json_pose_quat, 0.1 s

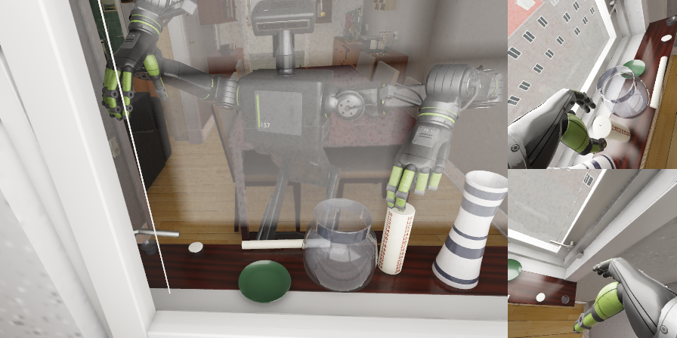R 537 -118 378, 0 0 -100, 100 0 0, 96, tips 15 -12 123, 21 106 124, 4 106 125, -13 107 122, -28 104 102. L 424 391 199, 0 0 -100, -96 26 0, 61, tips 15 -9 124, 24 -85 125, 6 -84 125, -10 -40 66, -21 -39 60. Camera 984 358 544, -78 -41 -48, -43 90 -7
{"right": {"position": [0.537, -0.118, 0.378], "rotation": [0.000, -0.707, -0.707, 0.001], "gripper": 0.096, "thumb": [0.015, -0.012, 0.123], "index": [0.021, 0.106, 0.124], "middle": [0.004, 0.106, 0.125], "ring": [-0.013, 0.107, 0.122], "little": [-0.028, 0.104, 0.102]}, "left": {"position": [0.424, 0.391, 0.199], "rotation": [0.002, 0.607, -0.795, -0.001], "gripper": 0.061, "thumb": [0.015, -0.009, 0.124], "index": [0.024, -0.085, 0.125], "middle": [0.006, -0.084, 0.125], "ring": [-0.010, -0.040, 0.066], "little": [-0.021, -0.039, 0.060]}}

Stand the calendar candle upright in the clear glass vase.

{"right": {"position": [0.537, -0.117, 0.378]}, "left": {"position": [0.424, 0.393, 0.177], "rotation": [0.000, 0.607, -0.795, -0.001], "gripper": 0.059, "thumb": [0.015, -0.010, 0.124], "index": [0.024, -0.083, 0.125]}}
